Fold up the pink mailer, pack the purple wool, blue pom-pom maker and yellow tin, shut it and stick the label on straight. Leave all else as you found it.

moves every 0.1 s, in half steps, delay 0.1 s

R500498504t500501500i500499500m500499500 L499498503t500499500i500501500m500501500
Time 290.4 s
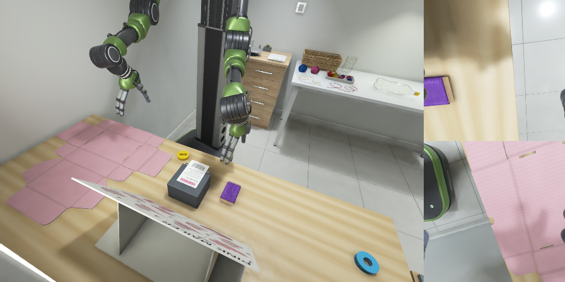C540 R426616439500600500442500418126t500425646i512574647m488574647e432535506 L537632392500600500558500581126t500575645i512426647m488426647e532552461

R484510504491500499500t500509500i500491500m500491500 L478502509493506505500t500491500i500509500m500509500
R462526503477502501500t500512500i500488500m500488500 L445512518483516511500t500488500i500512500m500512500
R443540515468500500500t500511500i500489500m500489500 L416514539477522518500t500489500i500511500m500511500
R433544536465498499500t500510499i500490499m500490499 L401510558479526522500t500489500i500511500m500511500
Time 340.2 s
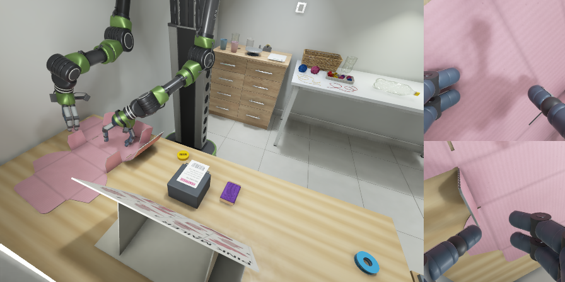C540 R367630411502594465576476440025t500480644i512522646m488522646e397566503 L408649415459590485415457470066t500542646i512459647m488459646e497576491

Rt500494502i500503502m500503502
Rt500496501i500502501m500502501
hold
hold
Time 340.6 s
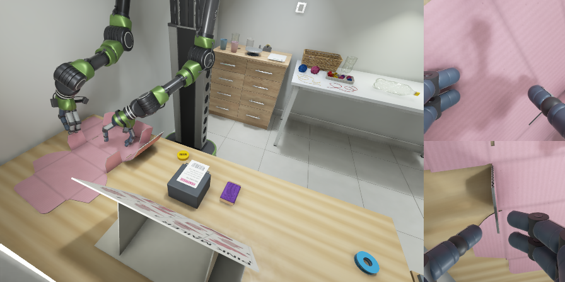C540 R364634413493596475586493449026t500478645i512521646m488521646e398564501 L408649415459590485415457470066t500542646i512459647m488459646e497576491

hold
hold
R497502499
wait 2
R498504494497498497500
R496508491495496493500t500502500i500498500m500498500
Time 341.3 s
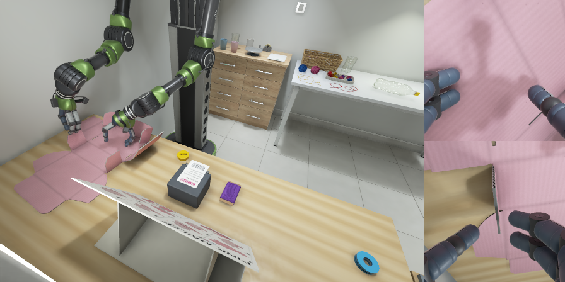C540 R363634413493596474586493449028t500477645i512522646m488522646e398564501 L408649415459590485415457470066t500542646i512459647m488459646e497576491

R496530484t500504499i500497499m500497499
R496552480498498494500t500503500i500497500m500497500
R497566477t500504499i500497499m500497499
R498566479t500512495i500490497m500490497
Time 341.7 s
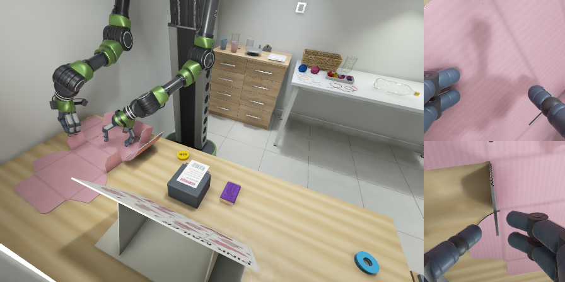C540 R363637411496596472586490451023t500480645i512520646m488520646e397564500 L408649415459590485415457470066t500542646i512459647m488459646e497576491

R498546486t500502500i500499500m500499500
R499526492t500507498i500494499m500494499
Rt500497502i500502501m500502501 Lm500483501
Rt500499502i500499501m500499501
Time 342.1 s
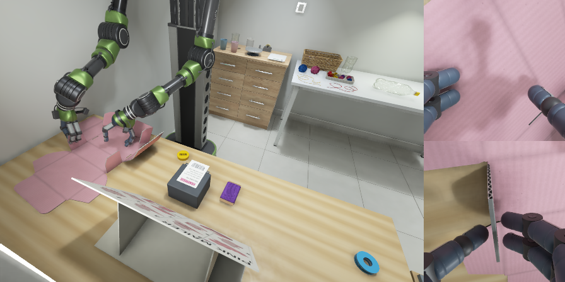C540 R363646409496596472586489451012t500486643i512515645m488515645e396560494 L408649415459590485415457470066t500542646i512459647m488459646e497576491

Rt500499503i500499502m500499502
Rt500501501
Rt500504501i500496501m500496501
Rt500505500i500495500m500495500
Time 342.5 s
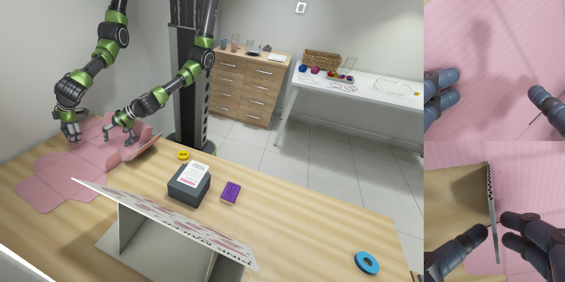C540 R363646409496596472586489451011t500485645i512514647m488514647e396559494 L408649415459590485415457470066t500542646i512459647m488459646e497576491

Rt500505500i500494500m500494500 Li500483500
Rt500505500i500494500m500494500
Rt500505500i500494500m500494500
Rt500510495i500492496m500492496
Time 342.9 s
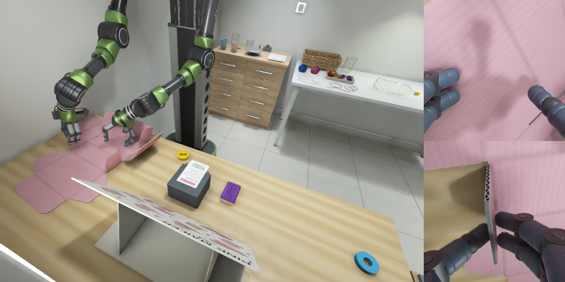C540 R363646409496596472586489451001t500490646i512508647m488508647e396560494 L408649415459590485415457470066t500542646i512459646m488459646e497576491

Rt500521487i500484491m500484491 Lm500482501
R499502498t500528480i500478486m500478486
R506488508500496500500t500526483m500479488
R513474521501494502500t500526484i500477488m500477488
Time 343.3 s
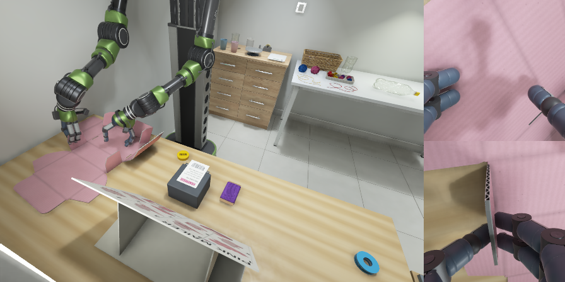C540 R363646409496596472586489451000t500493644i512507646m488507646e396560494 L408649415459590485415457470066t500542646i512459646m488459646e497576491

R523464534503494507500
R532464541508498514500m500478488
R541470546510506520500 Li500484501
R544478549511514521500
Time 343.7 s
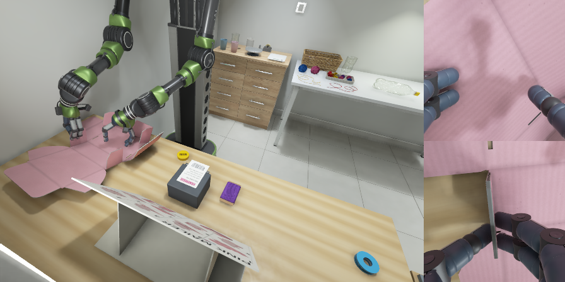C540 R365642413494596472588492453000t500493644i512507647m488506646e399565501 L408649415459590485415457470067t500542646i512458646m488458646e497576491

R546490550508522520500 Lm500484502
R545500551506526515500
R542512550502528510500 Li500485501
R539522547499528503500t500527483i500477486m500479490
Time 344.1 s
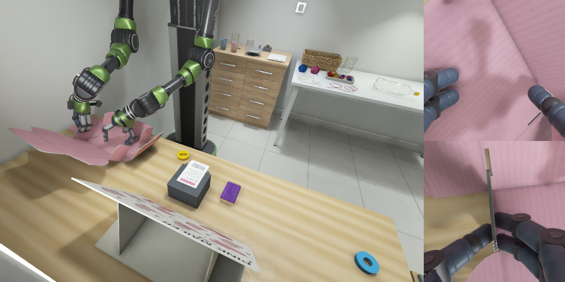C540 R372639420481595476584503445000t500493644i512507647m488506645e404568507 L408649415459590485415456470067t500542646i512458647m488458647e497576491

R534530540496526500500 Lm500484501
R527538534493524499500
R520538527494518496500
R514538518498512494500
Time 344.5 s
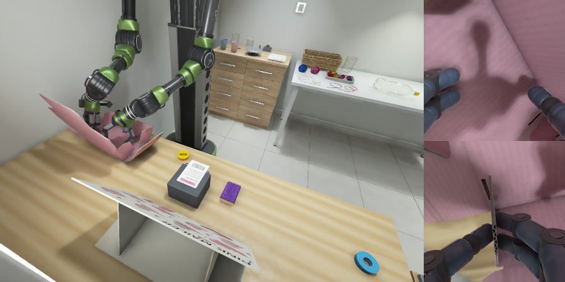C540 R377641425475594476575503434000t500493644i512507647m488506645e406570511 L408649415459590485415457470066t500542646i512459647m488459647e496576490

Rt500525485i500475485
hold
R499522503
hold
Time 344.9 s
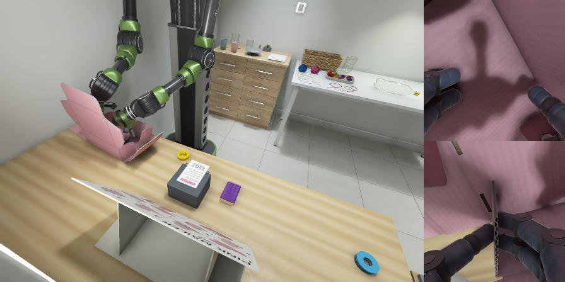C540 R379643428475593474571500430000t500494643i512508647m488506645e406570512 L408649416459590485415456470066t500542646i512459647m488459647e496576490

Li500484500
hold
Ri500473484m500479490
R498518501504500498500
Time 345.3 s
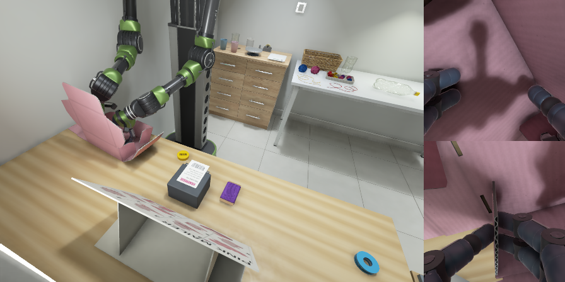C540 R379643428475593474571500430000t500494643i512508647m488506645e406570513 L408649416459590485415456470065t500542646i512459647m488459647e497576490

R499520503 Li500483500m500482500
R500522504 L504516509t500505500i500478499m500477499
R500524506 L511464511499498503500t500507500i500475498m500473498
R500526506t500525484i500476486m500478489 L523406514503494501500i500473498m500472498
R500524506 L544362523507494501500i500477497m500476497
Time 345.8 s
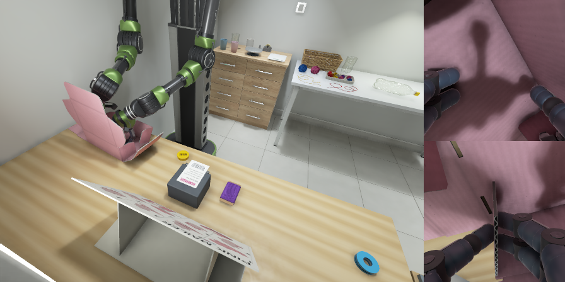C540 R379644428475593474571500430000t500494643i512508647m488506645e407571513 L408648416459590485415456470074t500546646i512454647m488455647e497576491

L563342528512498504500i500503500m500502500
L599374537519502503500i500515501m500515501
L630408538524504505500i500517502m500517502
L657444535528506506500m500512501
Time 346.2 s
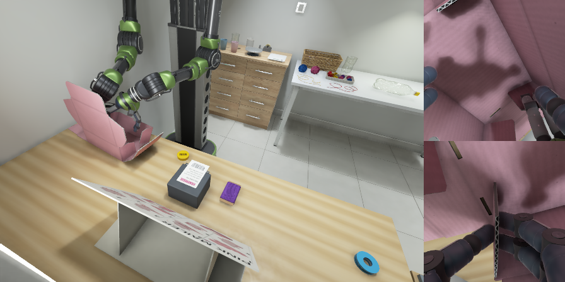C540 R379644428475593474571500430000t500494643i512509647m488506645e407571513 L417627420458590489416457467091t500549646i512441646m488440646e506577501

L669470532532506509500i500505500m500506500
L674500528532508509500
L673526520532508509500
L669548506530508509500
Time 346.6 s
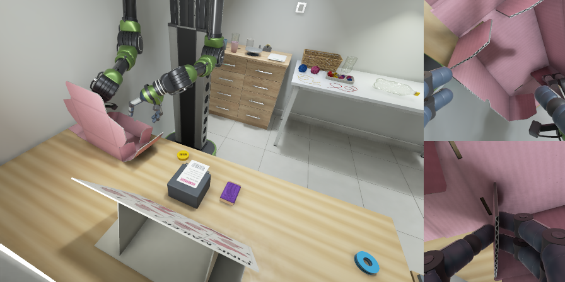C540 R379644428475593474571500430000t500494643i512509647m488506645e407571513 L442620425454589505417459462080t500549646i512452647m488452647e511577511

L663564492530508509500
L656580470532508509500
L643592454533510506500
L613596434536508498500
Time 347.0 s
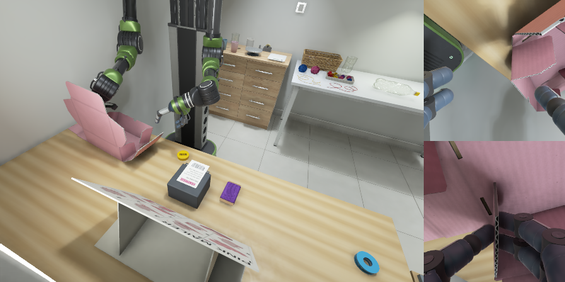C540 R379644428475593474571500430000t500494643i512509647m488506645e407571513 L468629425449584520418460459079t500549646i512452646m488452647e509578506

L580596420539508489500
L545574432533506484500
L523544456521504487500
hold
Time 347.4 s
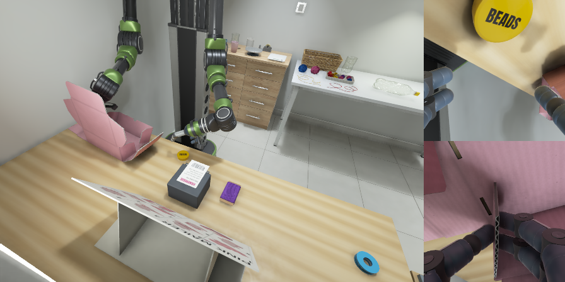C540 R379644428475593474571500430000t500494643i512509647m488506645e407571513 L483644414451578539416470455079t500549646i512452646m488452647e513574480

hold
hold
hold
hold
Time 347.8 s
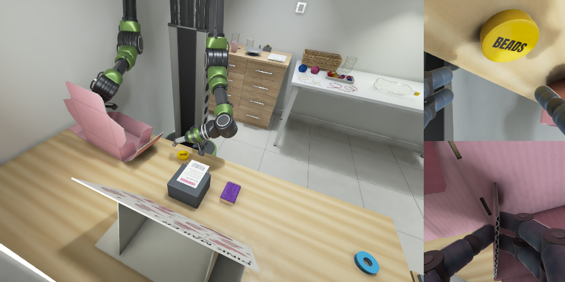C540 R379644428475593474571500430000t500494643i512509647m488506645e407571513 L484646412454578542415474455079t500549646i512452646m488452647e513572475

L478504494505498491500
L456506488508496484500
L437508483512494478500
L430508483514492475500
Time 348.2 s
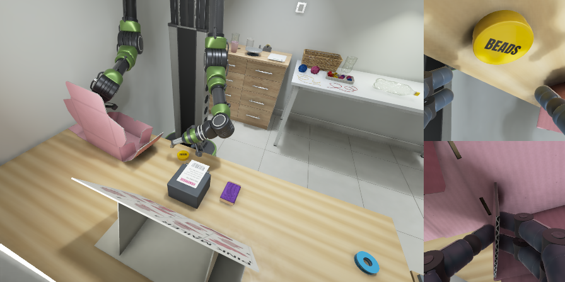C540 R379644428475593474571500430000t500494643i512509647m488506645e407571513 L481647411458579544414480453079t500549646i512452646m488452647e512572474

L420508490511490478500
L410506498507490486500
L408502512502488495500
L414498522496488506500
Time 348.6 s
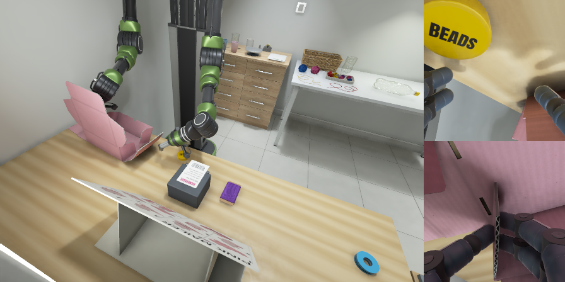C540 R379644428475593474571500430000t500494643i512509647m488506645e407571513 L469648410464581547415492448079t500549646i512452646m488452647e508571472

L433492527489484515500
L452488526483482522500
L467486524480480525500
L472488522480480525500
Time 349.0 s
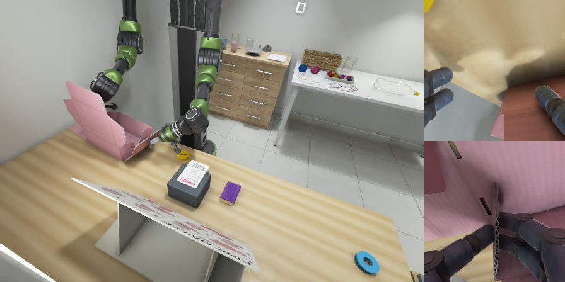C540 R379644428475593474571500430000t500494643i512509647m488506645e407571513 L458647413455580539420483442079t500549646i512452646m488452647e506574480

L472488522481480523500
L472490522484478519500
L470490523487476516500
L470490523490474513500
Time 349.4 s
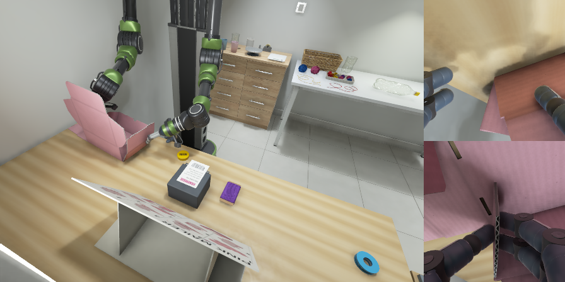C540 R379644428475593474571500430000t500494643i512509647m488506645e407571513 L454645416442577525430468436079t500549646i512452646m488452647e507577492

L470490523492474507500
L470490523495472504500
L470490523497472503500
L470490523498472501500
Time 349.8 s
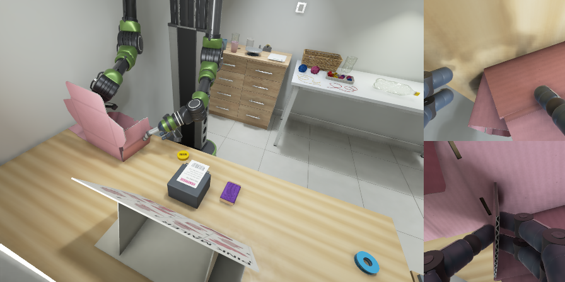C540 R379644428475593474571500430000t500494643i512509647m488506645e407571513 L449643419436575513442463428079t500548646i512452646m488452647e508578503

L472490520502472499500
L473490518506474498500
L475490517509474496500
L474490515509476496500t500496500i500505500m500504500
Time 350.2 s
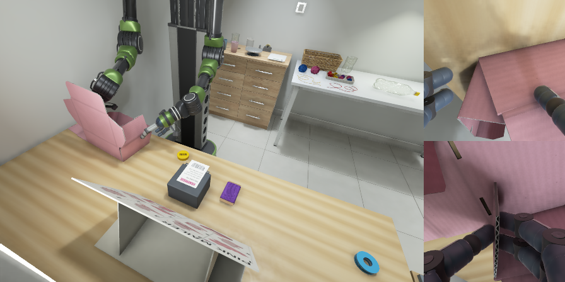C540 R379644428475593474571500430000t500494643i512509647m488506645e407571513 L445642422435576505453465419079t500548646i512452646m488452647e510577512

L480492508505482496500t500495500m500505500
L482494499t500495500i500505500m500505500
L485498491498496501500t500499500i500501500m500501500
L487498488498498501500t500497500i500502500m500502500
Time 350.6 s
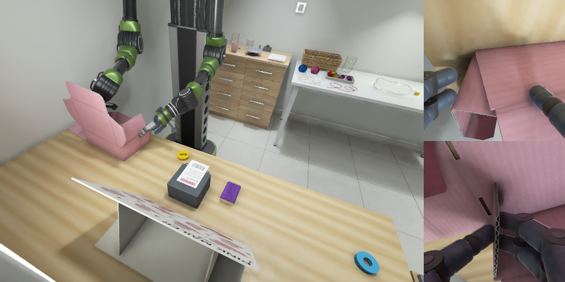C540 R379644428475593474571500430000t500494643i512509647m488506645e407571513 L443641423436577500461468414069t500542645i512457646m488456646e512577515

L486500486t500495500i500504500m500505500
L488500486498500501500t500493499i500506500m500507500
L488500486498498501500
L488500487498496501500t500492499i500509499m500510499
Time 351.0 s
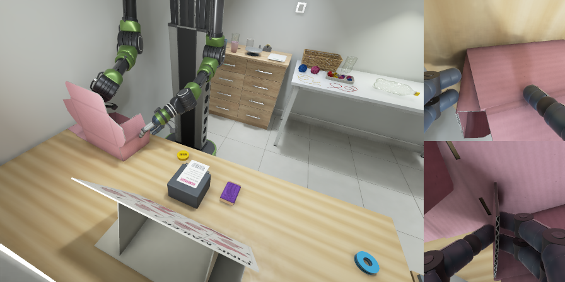C540 R379644428475593474571500430000t500494643i512509647m488506645e407571513 L441640421435576499463467413059t500536645i512461646m488459646e512577514

L488498487497494499500t500493499i500508499m500510499
L487498490496494500500t500495500i500507500
L489494494486496503500t500500501i500502500m500505500
L490490497476498510500t500507502i500496501m500500501
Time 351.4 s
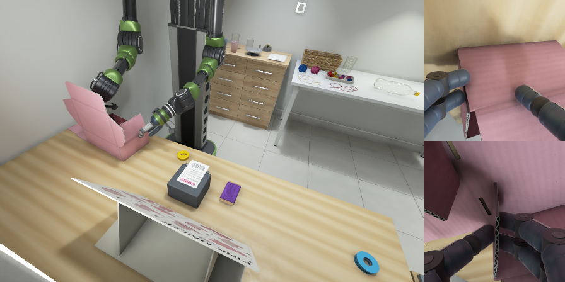C540 R379644428475593474571500430000t500494643i512509647m488506645e407571513 L440640419435576495466465413044t500528644i512469646m488465646e512577513

L493488499467498514500t500511502i500493501m500497501
L493486499463498515500t500508501i500496500m500499500
L495488498464502513500t500515500i500490500m500492500
L494486496469506513500t500512500i500491500m500492500
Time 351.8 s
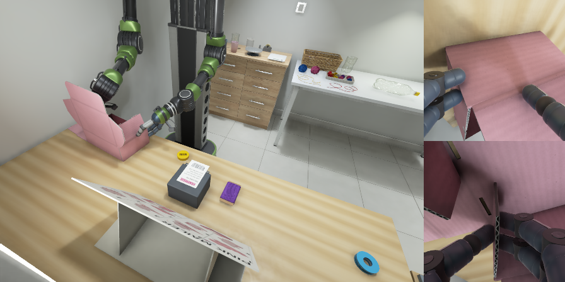C540 R379644428475593474571500430000t500494643i512509647m488506645e407571513 L439638419430570482469449420058t500537645i512463646m488461647e513577516

L494486496472510511500t500507500i500491500m500493500
L494488496474510511500i500493500m500496499
L494492496481508508500t500499500
hold
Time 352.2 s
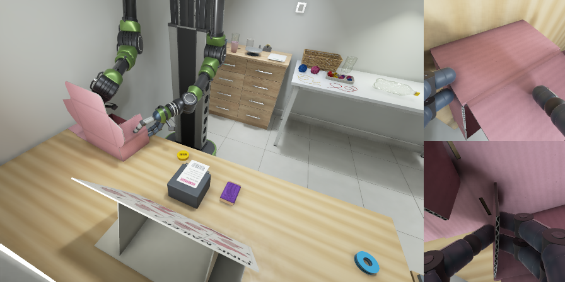C540 R379644428475593474571500430000t500494643i512509647m488506645e407571513 L438636418426562476469436430076t500546645i512454646m488452646e513577517

Lm500502500
Li500500501m500503501
Li500501501m500505501
L497500499498500501500i500502501m500506501
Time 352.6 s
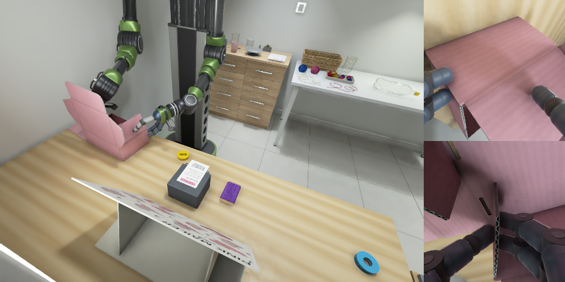C540 R379644428475593474571500430000t500494643i512509647m488506645e407571513 L438635418424561475469434432077t500546645i512452646m488451646e513577517

hold
Li500503500m500506500
Li500503500m500506500
L492498497497508499500t500502500i500501500m500504500
L488496496496522495500
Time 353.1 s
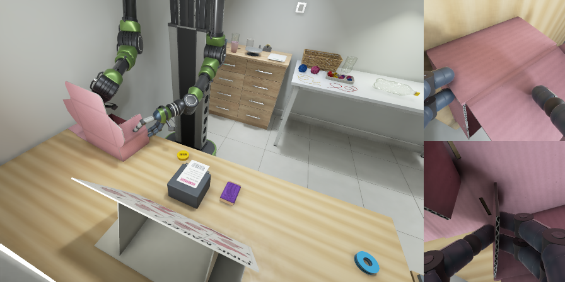C540 R379644428475593474571500430000t500494643i512509647m488506645e407571513 L438635418425561475469433432075t500546645i512454647m488453647e513577517

L481494497494534490500
L480494498493542488500
L478498500493544483500t500496500i500503500
L479502502497544477500t500493500i500505500m500505500
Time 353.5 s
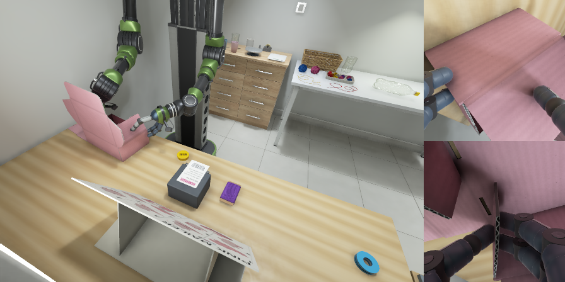C540 R379644428475593474571500430000t500494643i512509647m488506645e407571513 L437635418424563484457433440078t500547645i512452647m488453647e511577513

L480504504499544472500
L481506506500544470500t500494500i500505500m500507500
L483508505502540469500t500495500i500505500m500507500
L484510504503532466500t500495500i500505500m500508500
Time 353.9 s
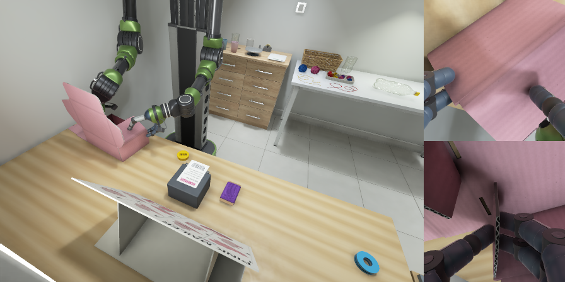C540 R379644428475593474571500430000t500494643i512509647m488506645e407571513 L434635419431572500436439453071t500543645i512454647m488454646e508578504

L486512503505526465500t500495500i500506500
L488512503505522465500t500495500i500506500m500508500
L489512505503516466500t500494500i500506500m500509500
L491512504500508468500t500493499i500507499m500509499
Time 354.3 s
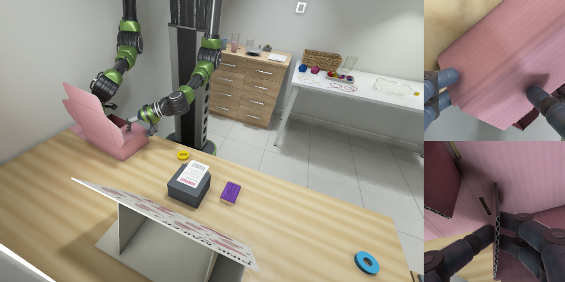C540 R379644428475593474571500430000t500494643i512509647m488506645e407571513 L432637420445583511420452464065t500540645i512458647m488457647e506577498

L493512503496502469500t500493499m500509499
L494512502494498470500m500509499
L495514504492496469500t500493499i500507500m500510500
L495516504485492463500t500492499i500508500m500511500
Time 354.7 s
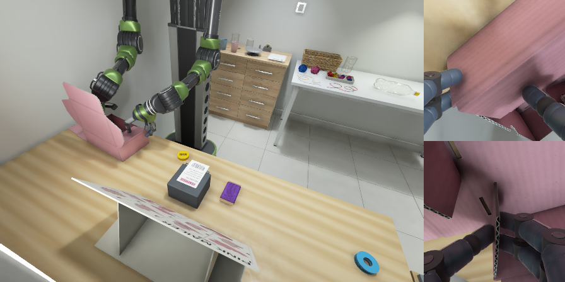C540 R379644428475593474571500430000t500494643i512509647m488506645e407571513 L432638420460591512412466466058t500536645i512462646m488460646e505577496

L496520506481490458500t500491499i500508500m500512499
L493520505477488455500t500491499i500508499m500512499
L494522502482486456500t500492499i500507499
L497522499494480459500t500492498i500506499m500510499
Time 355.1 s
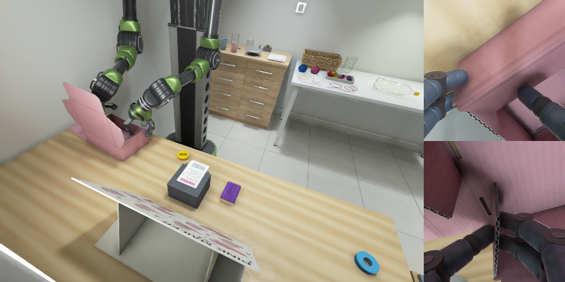C540 R379644428475593474571500430000t500494643i512509647m488506645e407571513 L432640421479598502408482465047t500530644i512467646m488465646e504577498

L501522497505474464500i500506500m500511499
L506522498509468470500t500494499i500506500
L509518501508476482500t500494499i500506500
L510514504501492497500t500489498i500511499m500515498
